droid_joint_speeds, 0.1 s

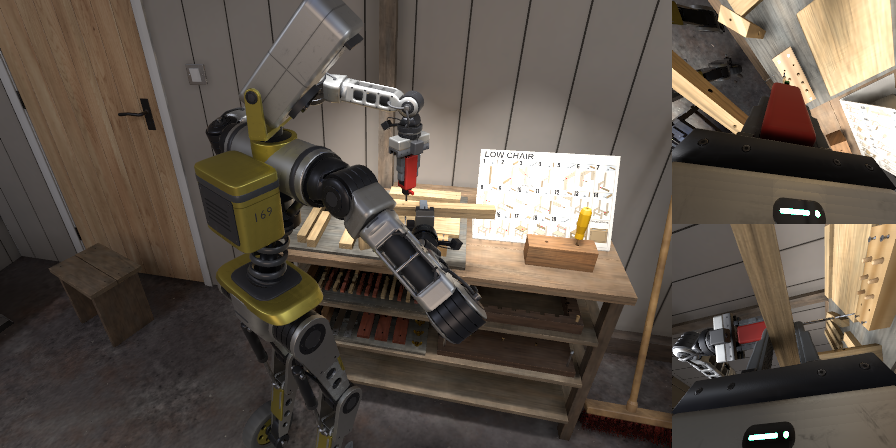R joints -4 61 -38 125 84 17 -132, 409 -145 989, 79 62 2, 1 1 -100, 30. L joints 104 3 -104 73 -72 82 144, 469 -41 1045, -1 -1 -100, 97 -22 0, 42. Torso joints 463. Base. Camera -480 -765 1620, 57 63 -53, 72 -69 -4

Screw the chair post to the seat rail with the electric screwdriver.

[0.00, 0.00, 0.00, 0.00, 0.00, 0.00, 0.00, 0.82, 0.00, 0.00, 0.00, 0.00, 0.00, 0.00, 0.00, 0.71, 0.000, 0.000, 0.000, 0.00]
